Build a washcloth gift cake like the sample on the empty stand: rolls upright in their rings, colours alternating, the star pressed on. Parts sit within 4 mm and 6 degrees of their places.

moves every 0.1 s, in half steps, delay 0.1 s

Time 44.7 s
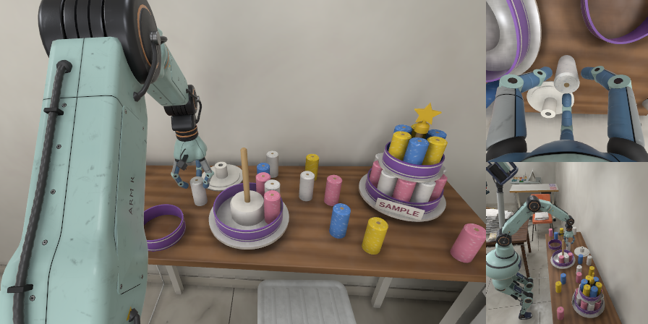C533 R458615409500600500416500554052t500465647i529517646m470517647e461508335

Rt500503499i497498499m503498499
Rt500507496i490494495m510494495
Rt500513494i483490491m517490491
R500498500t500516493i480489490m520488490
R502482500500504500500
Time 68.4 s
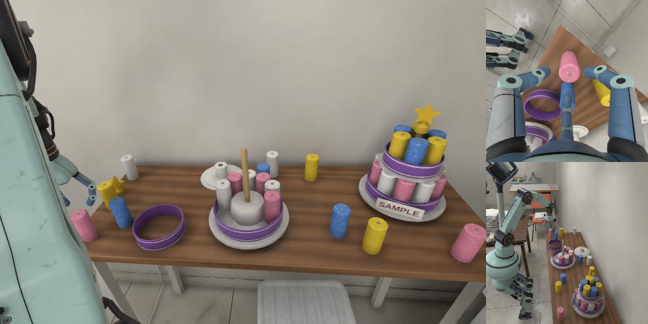C533 R383607377500600500501500600058t500463647i532519647m468519647e433502320

R494532508t500501500i499499500m501499500
R496538507t500505499i495497499m505497499
R499534502t500501500i500499500m501499500
R500520500i500499500
Ri501501500
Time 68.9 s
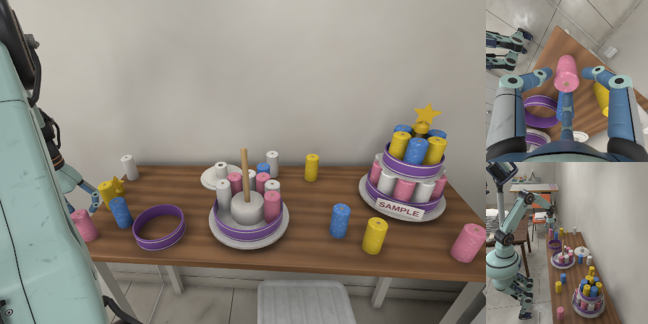C533 R383615378500600500501500600053t500465647i530517646m470517646e430505323

hold
Rt500506500i495497500m505497500
Rt500512500i490494500m510494500
Rt500513500m510494500
Rt500502500i496498500m504498500
Rt500505497i493496497m508496496
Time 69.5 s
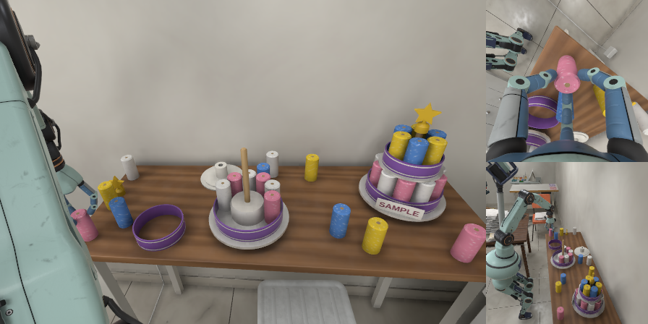C533 R383615378500600500501500600038t500474648i524514647m476514647e430505323

R500502500t500511494i486492493m515491492
R500498500t500516493i481489490m520488490
R500482500
R504460499m519489491
R515436500
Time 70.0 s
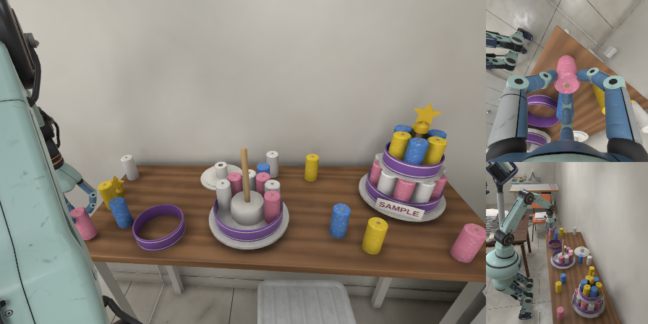C533 R383613378500600500501500600036t500474646i523513646m477513646e430505323

R529420501
R552420503
R571430503
R583442504
R590452504
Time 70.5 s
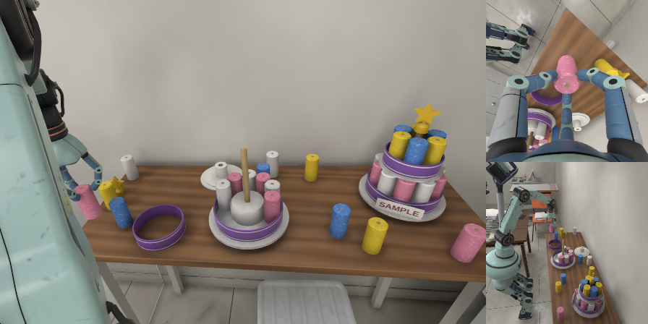C533 R396593379499600500501500600036t500474646i523513646m477513646e440496315

R596460503
R596466504
R600472503
R600476503
R600476505
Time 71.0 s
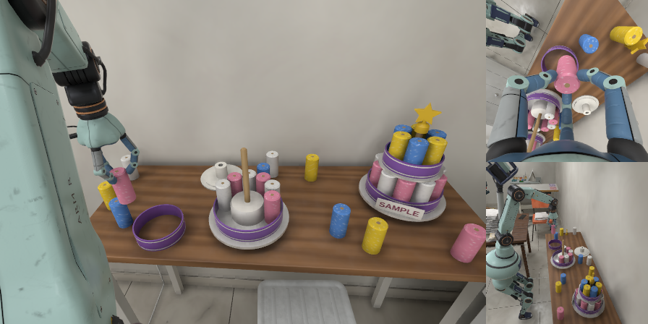C533 R422584380499600500501500600036t500474646i523513646m477513646e453489306

R600478505
R600478503
R600478503
R600478505
R600478505
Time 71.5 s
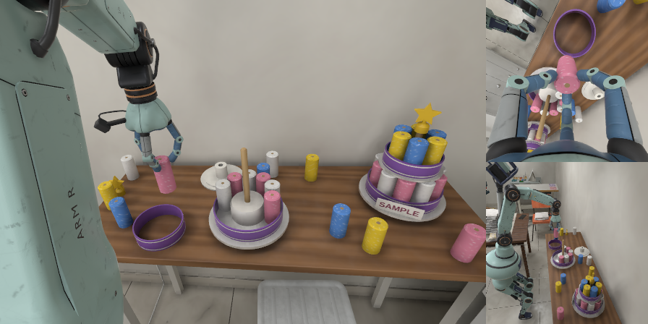C533 R450578381499600500501500600036t500474646i523513646m477513646e461486300

R600478505
R598482504
R587506503
R571530505
R542538504
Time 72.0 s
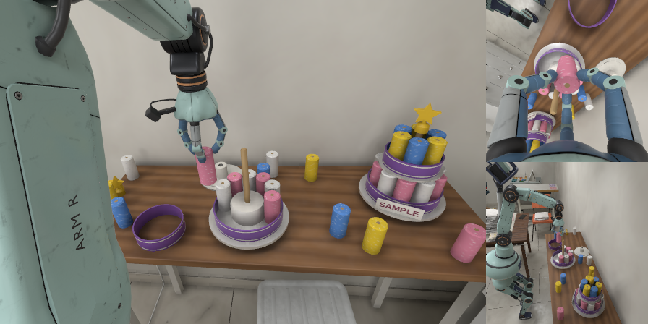C533 R475575382499600500501500600036t500474646i523513646m477513646e465486299

R515532502
R504520499
hold
hold
hold
R500518498502496501500
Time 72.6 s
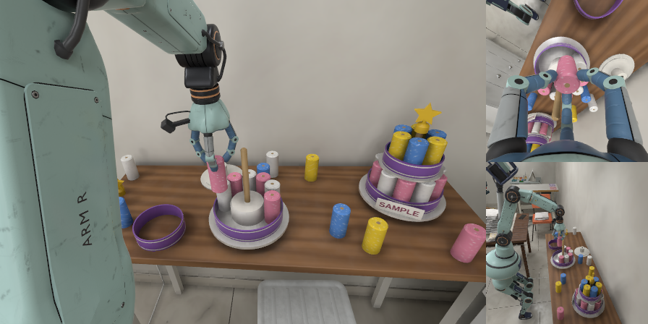C533 R479581382500600500501500600036t500474646i523513646m477513646e466487302

R501536496502492501500
R501548496
R500550498
R500552500
R500552500
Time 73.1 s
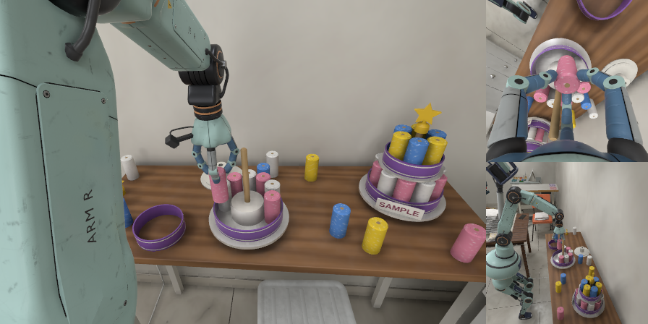C533 R479591381500600501497499600036t500474646i523513646m477513646e467488305

R500548500502502501500
R498542500
R499536502500504500500
R499534504500506500500i481491491m518489491
R500528502
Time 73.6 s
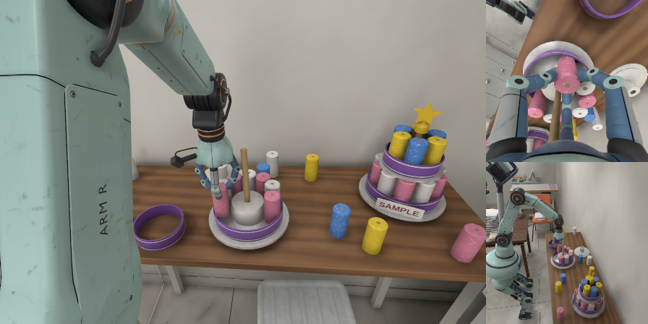C533 R479603382499600501499499600036t500474646i523513646m477513646e468491311

R500518500
R500510498
hold
hold
hold
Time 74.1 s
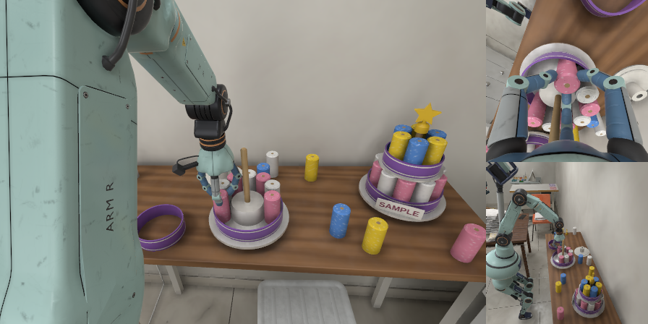C533 R479608382499600501501499600036t500475646i522513646m477513646e468492313

Rt500507497i491495496m510494496
Rt500499500i499500500m501500500
Rt500498500i502501500m498501500
Rt500496500i503502500m497502500
Ri503502500m497502500
Rm498501500
Rt500498500m498501500
Ri501501500m499501500
R500488500i501501500
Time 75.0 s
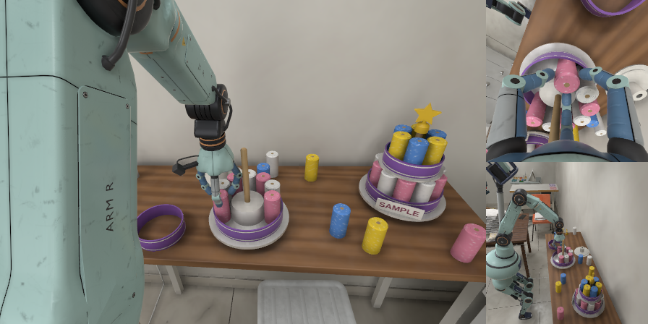C533 R479607382499600502500498600045t500470646i526515646m473515646e468492313

R500470500
R493454506t500499500i502501500m499501500
R481448513501498498500
R483458537503496495500t500498500m499501500
R502480574505496495500m499501500
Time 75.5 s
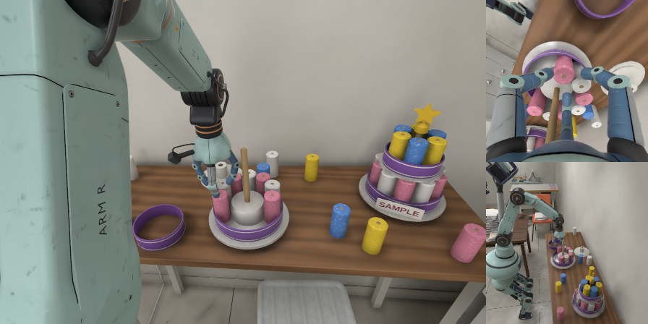C533 R477599383500600502500498600049t500468646i528517646m472516646e467490309

R525498597505496495500t500498500i501500500m499501500
R545508598507496494500m499501500
R558512590507496494500i502501500m499501500
R565512587507496496500
R571512583507498496500t500499500m498501500
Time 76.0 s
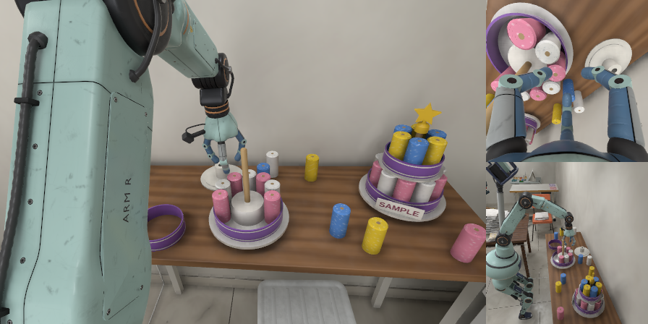C533 R485597406505600507496494600053t500465646i530517646m470517647e470499324

R574512580507498494500
R577512577507496494500t500498500i501501500
R580512579507496494500
R579514575507496494500t500498500i501501500m499500500
R577516569507496494500
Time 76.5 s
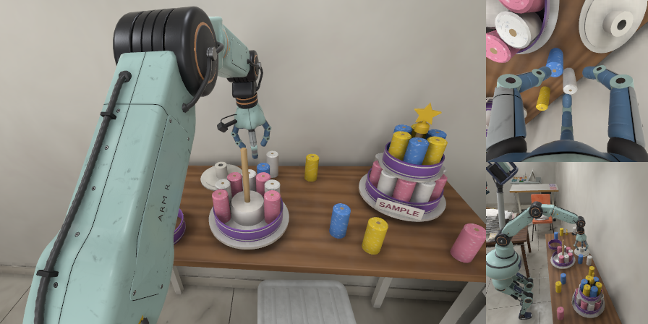C533 R505600428508599511493489599057t500464646i531518646m469518647e479516340

R561524555507498494500i501500500m499501500
R537534532505498495500
R514530513
R503514503503498497500
hold
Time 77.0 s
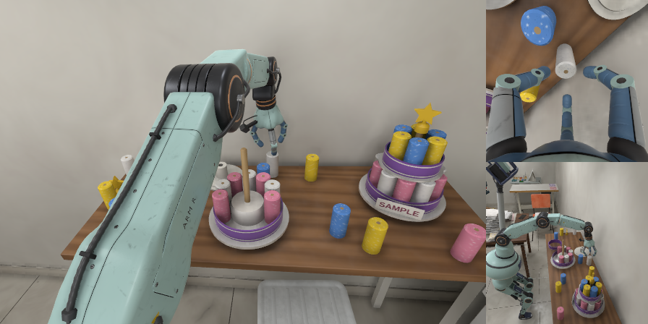C533 R518606440512598515490487599059t500462646i532518646m468519647e485533349

hold
hold
R500520500m500499500
R500540498
R500546498t500504500i494497499m506496499
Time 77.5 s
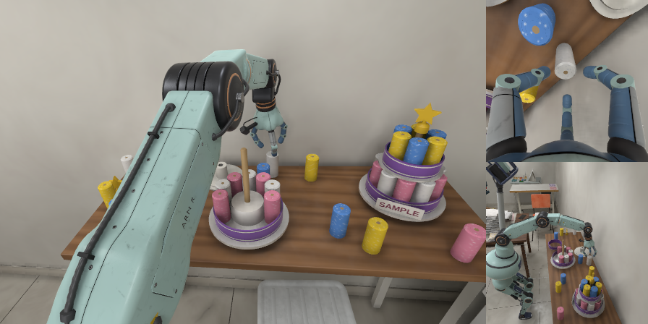C533 R518608441512598516489485598059t500462646i532518646m468519647e485532349

R500540500t500502500i499500500m502499500
R500524500t500506499i493496498m508496498
Rt500499501i501501501m498501501
Ri502501501m498501501
Rt500504501i497498501m503498501
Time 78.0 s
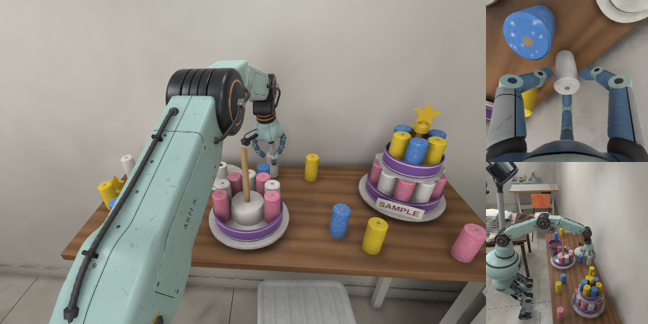C533 R518616440512598516489485598051t500466646i528517646m472516646e485534350

Rt500512500i490494500m511494500
Rt500513500
Rt500503499i498499499m503498499
Rt500507497i491495496m510494495
R500502500t500513493i483490491m517489490
